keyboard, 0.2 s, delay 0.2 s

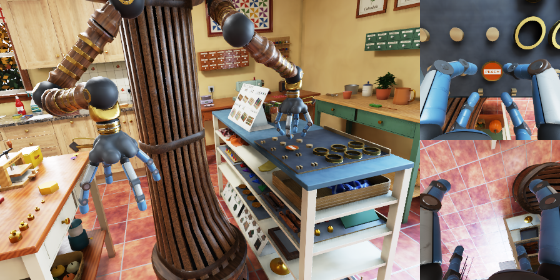R -282 351 631, 0 100 0, 73 0 68, 195, tips 0 -110 179, 109 0 179, 0 109 179, -109 0 179. L 378 404 1180, 1 100 1, 85 0 -52, 77, tips 0 49 179, 48 0 178, 0 -48 179, -48 0 179. Base. Camera 505, -3 33 94, 100 9 0

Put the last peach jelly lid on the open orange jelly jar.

L> f3
